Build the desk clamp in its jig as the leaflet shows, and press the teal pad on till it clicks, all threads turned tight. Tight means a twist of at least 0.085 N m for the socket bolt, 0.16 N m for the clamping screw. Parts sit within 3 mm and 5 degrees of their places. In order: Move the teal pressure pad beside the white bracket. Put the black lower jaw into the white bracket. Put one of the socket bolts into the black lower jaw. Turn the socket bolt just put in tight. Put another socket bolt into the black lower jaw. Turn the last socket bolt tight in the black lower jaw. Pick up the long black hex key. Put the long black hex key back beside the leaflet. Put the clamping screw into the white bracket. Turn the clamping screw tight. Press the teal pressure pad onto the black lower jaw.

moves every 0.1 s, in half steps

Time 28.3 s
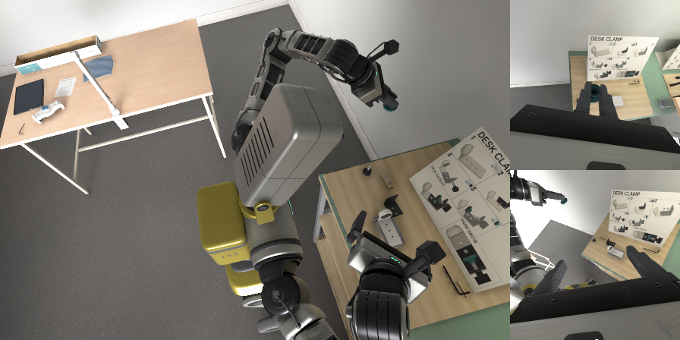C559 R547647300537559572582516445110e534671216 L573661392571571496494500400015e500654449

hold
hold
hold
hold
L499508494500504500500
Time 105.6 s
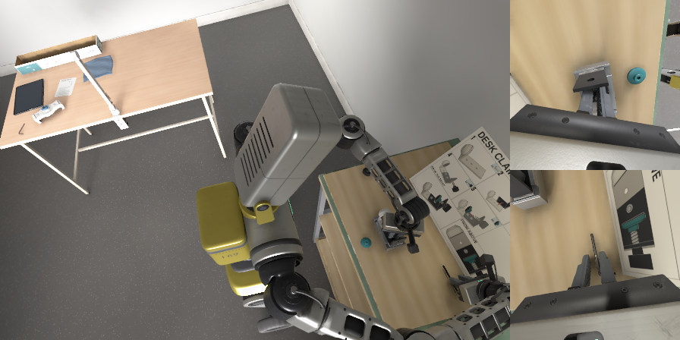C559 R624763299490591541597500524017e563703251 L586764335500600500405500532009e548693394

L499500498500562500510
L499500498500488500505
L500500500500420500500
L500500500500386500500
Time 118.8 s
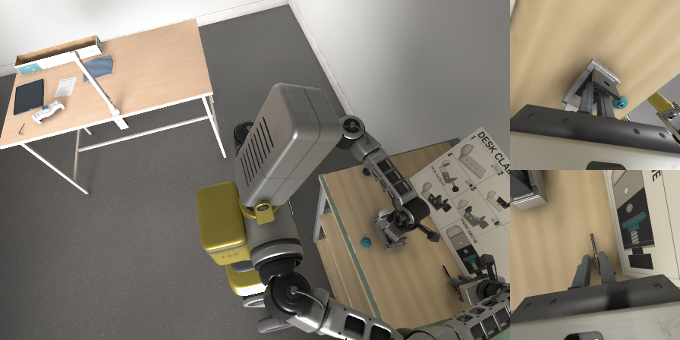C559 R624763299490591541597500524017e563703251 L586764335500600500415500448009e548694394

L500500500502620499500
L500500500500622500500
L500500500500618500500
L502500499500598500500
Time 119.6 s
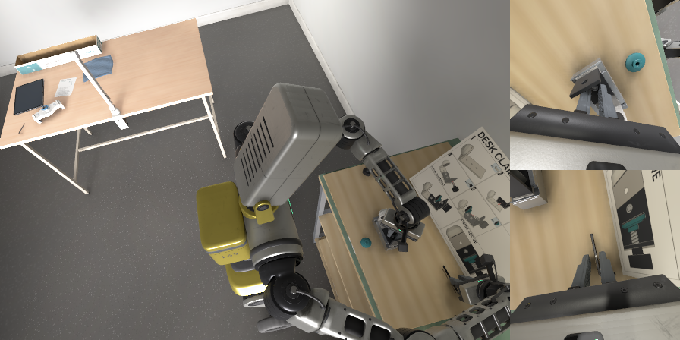C559 R624763299490591541597500524017e563703251 L586764335500600500415500553014e548693394

hold
hold
L499500498500450500500
L500500500500400500500
L500500500500380500500
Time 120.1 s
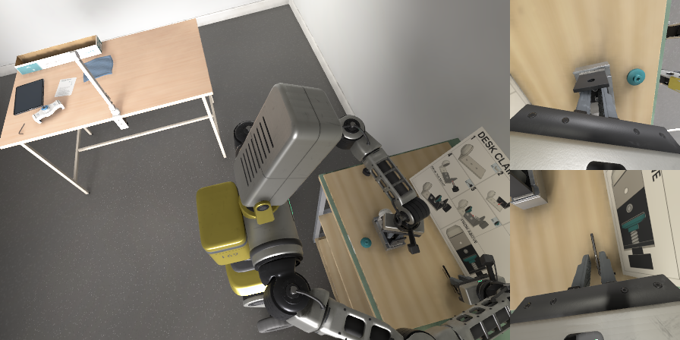C559 R624763299490591541597500524017e563703251 L586764335500600500400500510014e548694394

L501500502500380500500
L500500500500380500500
L500500500500384500500
L500500500500402500500
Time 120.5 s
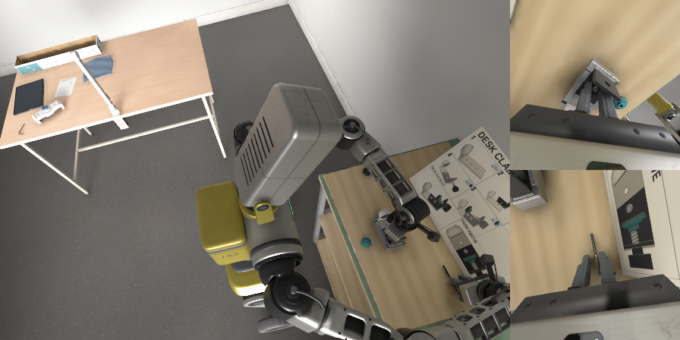C559 R624763299490591541597500524017e563703251 L586764335500600500427500431014e547694394

L500502500500436500486
L500502500500510500500
L500500500500582500500
L501500502500616500500
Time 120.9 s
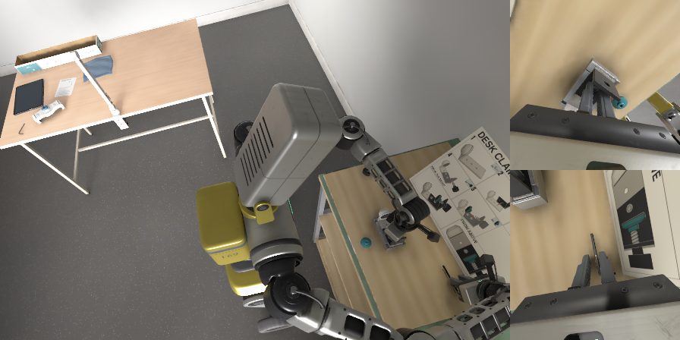C559 R624763299490591541597500524017e563703251 L586764335500600500415500448010e547694394

L501500502500622500500
L503500501500622500500
L502500499500618500500
L502500499499598498500
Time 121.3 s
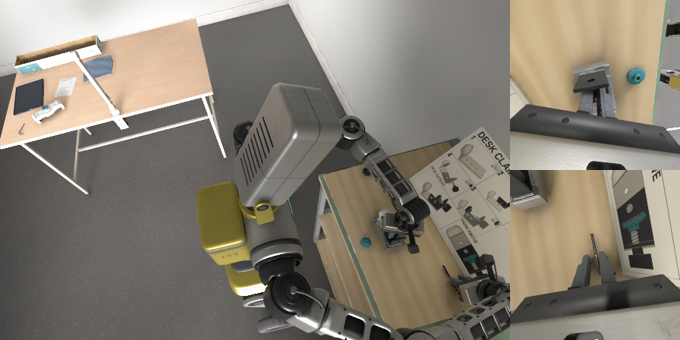C559 R624763299490591541597500524017e563703251 L586764335500600500405500531009e548694394

L502500499499572498510
L500500500500540500505
hold
hold
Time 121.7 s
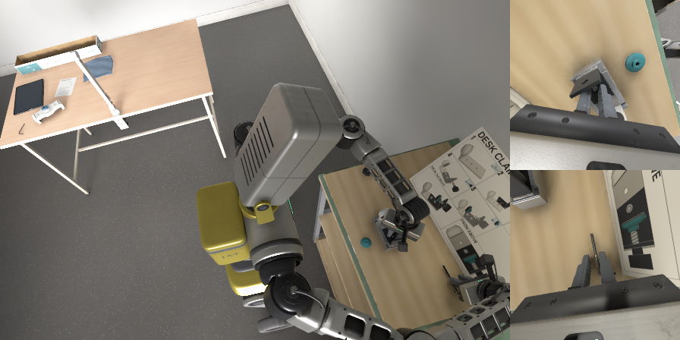C559 R624763299490591541597500524017e563703251 L586764335500600500415500553014e548694394

hold
hold
R499512503
R497522508500502500500
R497526508
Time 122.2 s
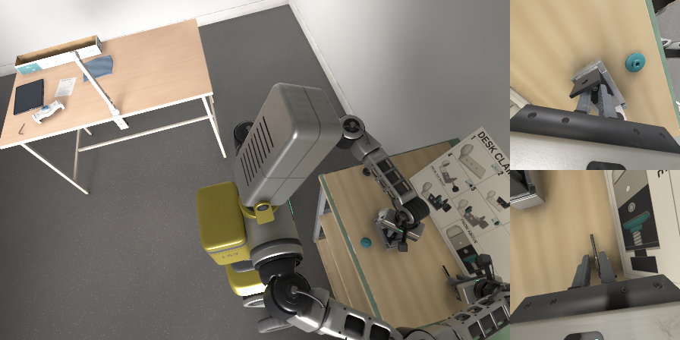C559 R624766300490591541597500523017e563704252 L586764335500600500415500553014e548694394

R498522505
R500518504
R500514504
R499510503
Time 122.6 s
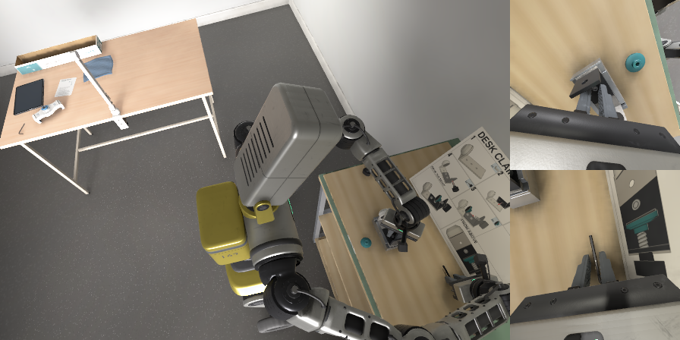C559 R624770301490591541597500523017e563706253 L586764335500600500415500553014e548694394

R498508501
R499506503
R501504502
hold
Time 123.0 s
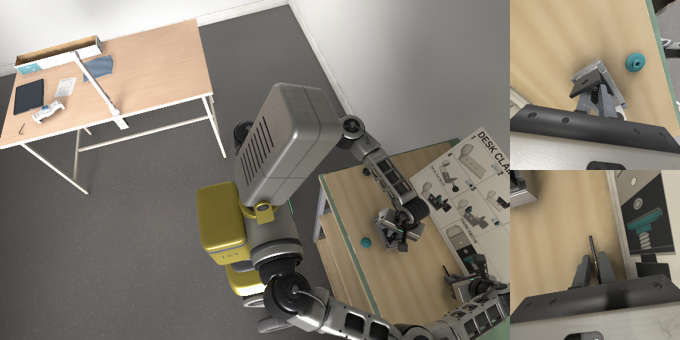C559 R624771301491591541597500523017e563706254 L586764335500600500415500553014e548694394

hold
R499500498500500500483
hold
R500500500
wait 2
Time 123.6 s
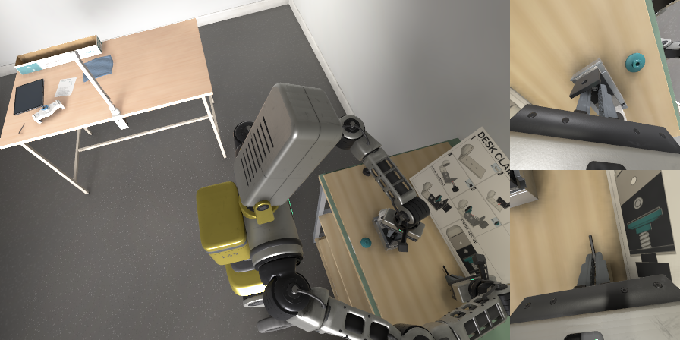C559 R624771301491591541597500523005e563706253 L586764335500600500415500553014e548694394

hold
R500488500
R498474501501502502500
R496452500502508504500
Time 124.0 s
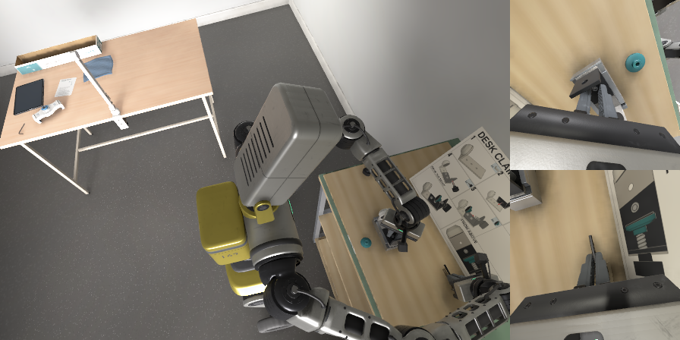C559 R623767301490590541598501522005e563705253 L586764335500600500415500553014e548694394

R487438501503518507500
R469438505510544517500
R449452509517570532500e460484419
R437466511521584543500e452492418
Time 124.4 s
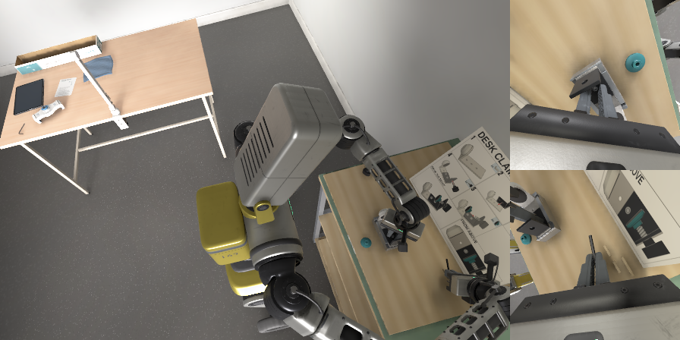C559 R616755302494585552597516484005e558701241 L586764335500600500415500553014e548694394

R435474512525588550500
R437480511524586557500
R440482512523582562500
R440484512525578566500
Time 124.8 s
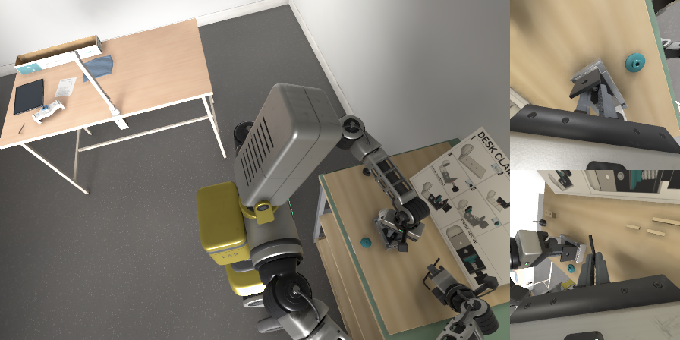C559 R602751305498573568556557440005e547701226 L586764335500600500415500553014e548694394

R441486511525576570500 L502498499
R443486510523574575500 L502490499
R443488510522570578500 L500474500
R443490510523568580500 L499450498
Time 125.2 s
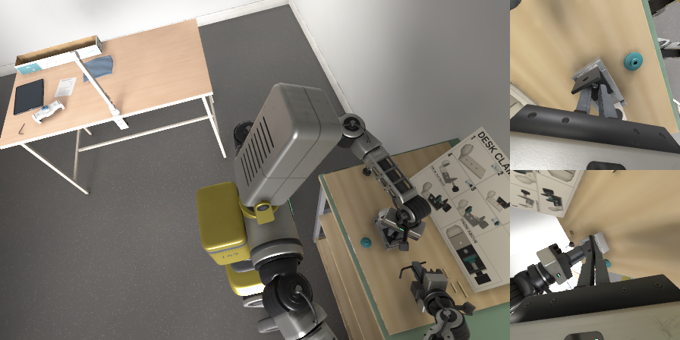C559 R590748307502560580482579441005e537699218 L586760335500600500415500553014e548693394

R444492507523566582500 L498428495502504499508
R445492509522562584500 L486414482502524495500
R445494509521560587500 L470408467503546492500
R445496509521558587500 L454412451506568489500
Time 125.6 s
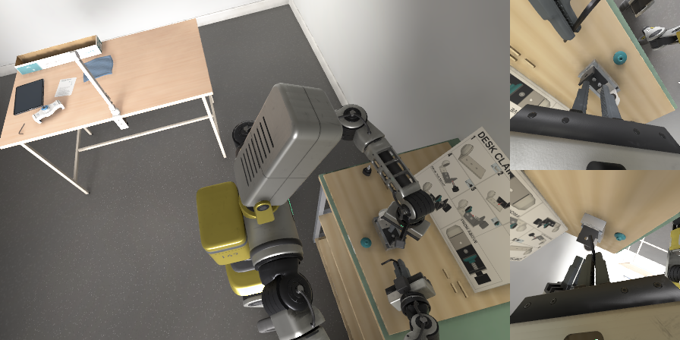C559 R578747309507549587418552477005e529697212 L581742330505600501430503572022e548683395

R449496508521554585500 L444424438509584485500
R455500507519546577500 L438434431508594483500
R463504506515538563500 L438444431508594483500
R477510504509524540500 L449470440507580486500
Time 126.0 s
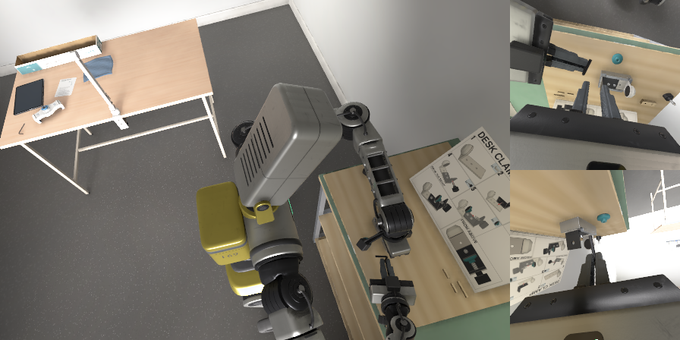C559 R569747311512542590401505511005e523694209 L568729315518598499491502600022e547673388

R490514502504510518500 L464496453507562490500
R498510501501502506500 L486514473502534495500
L499520492499512498500
L503514501
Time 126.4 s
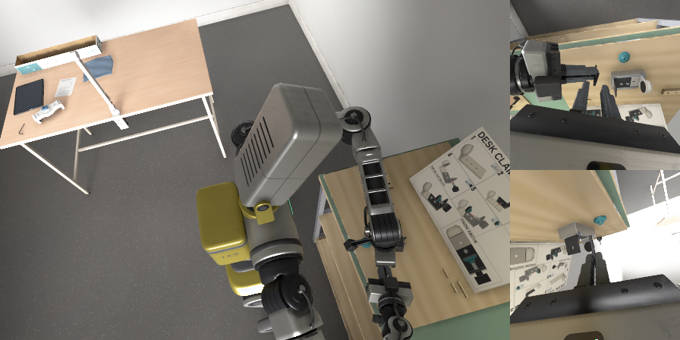C559 R568748311512542590401499513005e523695209 L565731311521598497513500599022e547673384

hold
R500500500
hold
L500504500
L504514498501500502500
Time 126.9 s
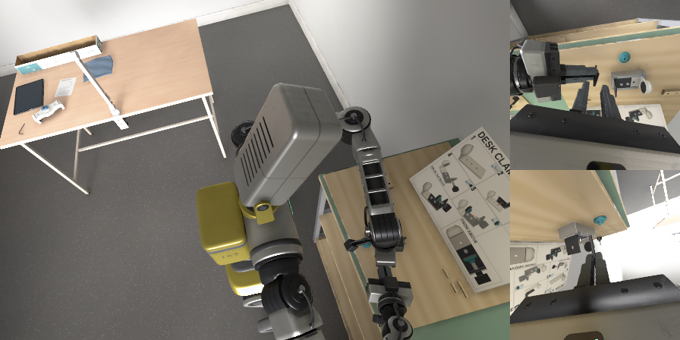C559 R568748311512542590401500513005e523695209 L566732311521598497513501599022e547674384

L508526499
L508528499
L506526499
L504518500
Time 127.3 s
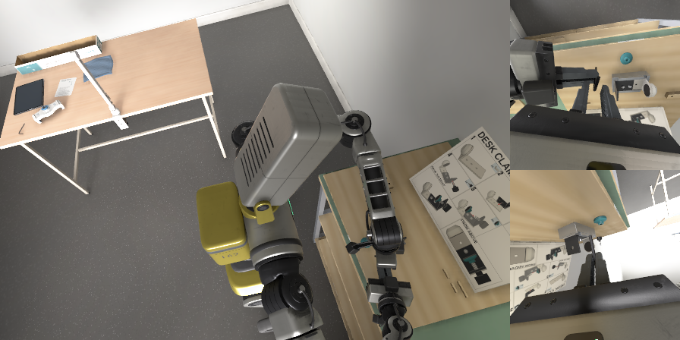C559 R568749311512542590401500513005e523695209 L567737310520598497513500599022e548676383

L504514498
L502508499
L502506499
hold
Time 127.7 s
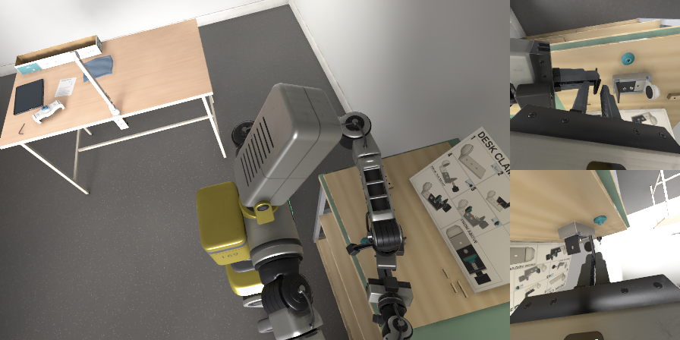C559 R568748311512542590401500513005e523695209 L568739310520598497513500599022e548678383

L500500500501500502478
hold
hold
hold
